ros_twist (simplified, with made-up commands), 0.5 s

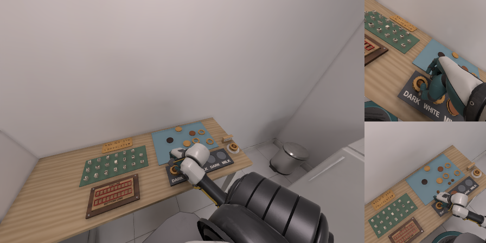R 344 -245 75, 5 24 -97, 98 -21 0, 18, tips 17 24 107, 17 70 108, 7 44 71, -10 40 63, -21 39 57. Base. Camera 60 -59 661, 58 -49 -65, -64 -77 1

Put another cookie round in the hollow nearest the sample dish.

twist: {linear: {x: 0.000, y: 0.001, z: 0.017}, angular: {x: 0.00, y: 0.00, z: 0.00}}
gripper: {position: 0.019}
thumb: {thumb_x: 0.000, thumb_y: 0.000, thumb_z: 0.000}
index: {index_x: 0.000, index_y: 0.000, index_z: 0.000}
middle: {middle_x: 0.000, middle_y: 0.000, middle_z: 0.002}
ring: {ring_x: 0.000, ring_y: -0.001, ring_z: 0.004}
little: {little_x: -0.001, little_y: 0.000, little_z: 0.002}
cmd_vel: {linear: {x: 0.000, y: 0.000}, angular: {z: 0.000}}
